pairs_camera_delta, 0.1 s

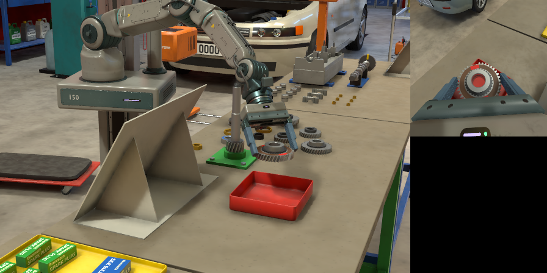R 172 30 1480, 22 89 -41, -95 9 -31, 98. Base. Camera 1420, 1 -95 -30

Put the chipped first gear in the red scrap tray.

position x=+0 y=+44 z=+5 rotation rx=-0.4 ry=+1.0 rz=+0.1 grip=-13 | base forward=+0 left=+0 turn_left=+0.0
